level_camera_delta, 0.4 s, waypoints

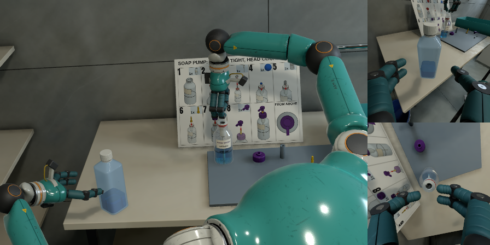R 59 787 1488, 1 100 0, -30 0 -95, 28, tips 0 -23 131, 12 22 132, -12 22 132. L -332 837 1223, 60 37 71, 76 1 -65, 90, tips 0 54 145, 12 -53 147, -12 -53 146. Base. Camera 1768, -4 48 88, 100 7 0

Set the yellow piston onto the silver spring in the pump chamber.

R500500500500500500597t500449515i500547516m500547516 L500500500500500500501t500501500i500500500m500500500 B500500500
